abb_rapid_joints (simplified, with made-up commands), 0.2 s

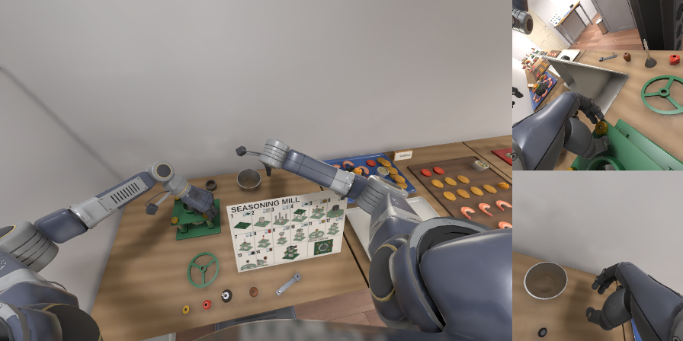R joints 36 57 -83 100 22 -93 76, 524 -139 223, 0 0 -100, 93 -36 0, 32, tips 15 23 124, 24 70 125, 6 70 126, -10 40 66, -21 39 60. L joints 47 67 -102 81 106 -71 -89, 411 136 135, 1 1 -100, 44 90 1, 30, tips 15 -24 125, 24 -69 126, 6 -69 125, -10 -39 65, -21 -39 59. Torso joints 768. Base. Camera 109 -12 762, 61 -10 -79, -17 -99 0
T_ROB_R: MoveAbsJ [35.5,57.2,-83.1,99.7,21.8,-92.9,75.9], v10, fine, tool0;
T_ROB_R: g_MoveTo 31.7;
T_ROB_R: Set_thumb [14.9,23.4,124.3];
T_ROB_R: Set_index [23.5,70.3,125.1];
T_ROB_R: Set_middle [6.2,69.9,125.6];
T_ROB_R: Set_ring [-9.8,40.4,66.3];
T_ROB_R: Set_little [-21.5,39.0,59.5];
T_ROB_L: MoveAbsJ [47.1,66.9,-102.1,80.8,106.0,-70.5,-88.6], v10, fine, tool0;
T_ROB_L: g_MoveTo 30.4;
T_ROB_L: Set_thumb [15.3,-24.1,124.6];
T_ROB_L: Set_index [23.9,-69.5,125.6];
T_ROB_L: Set_middle [6.2,-69.4,125.4];
T_ROB_L: Set_ring [-10.1,-39.3,65.0];
T_ROB_L: Set_little [-21.4,-39.1,59.1];
Set_torso [767.7];
Set_base [0.0,0.0,0.0];

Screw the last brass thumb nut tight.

T_ROB_R: MoveAbsJ [35.5,57.2,-83.0,99.6,21.8,-92.9,75.9], v10, fine, tool0;
T_ROB_R: g_MoveTo 31.5;
T_ROB_R: Set_thumb [15.0,23.2,124.3];
T_ROB_R: Set_index [24.0,70.8,125.4];
T_ROB_R: Set_middle [6.3,69.8,125.6];
T_ROB_R: Set_ring [-9.8,40.4,65.8];
T_ROB_R: Set_little [-21.2,39.1,59.0];
T_ROB_L: MoveAbsJ [56.0,66.1,-105.7,89.8,100.3,-56.8,-67.9], v200, fine, tool0;
T_ROB_L: g_MoveTo 30.0;
T_ROB_L: Set_thumb [15.6,-23.8,124.8];
T_ROB_L: Set_index [23.9,-69.3,125.6];
T_ROB_L: Set_middle [6.3,-70.0,125.7];
T_ROB_L: Set_ring [-10.1,-40.4,66.0];
T_ROB_L: Set_little [-21.6,-38.9,58.4];
Set_base [0.0,-0.1,0.0];
